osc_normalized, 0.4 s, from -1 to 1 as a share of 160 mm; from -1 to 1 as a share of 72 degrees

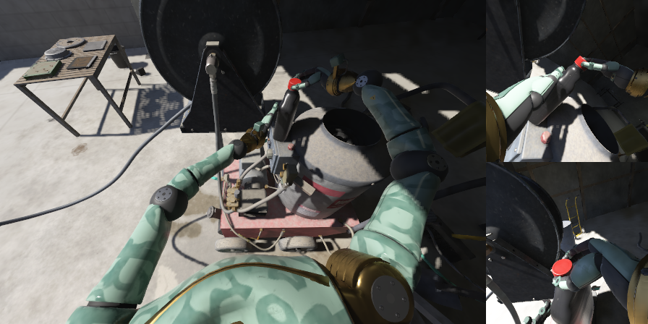R 580 -312 1059, 46 73 -50, 85 -53 0, 33, tips 13 17 104, 18 63 105, 4 63 105. L 484 -265 987, -13 -99 -6, -99 13 8, 25, tips 47 -87 62, 22 -121 81, 4 -129 86. Head -14 54. Camera 129 -23 1340, 56 -14 -82, -25 -97 0

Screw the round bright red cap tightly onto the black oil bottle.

[-0.018, 0.011, -0.003, 0.002, 0.007, -0.282, 0.55, 0.000, 0.000, 0.000, 0.000, 0.000, 0.000, 0.000, 0.000, 0.000, -0.021, -0.003, 0.000, 0.000, 0.000, 0.000, 0.38, 0.000, 0.000, 0.000, 0.000, 0.000, 0.000, 0.000, 0.000, 0.000, 0.000, 0.000]
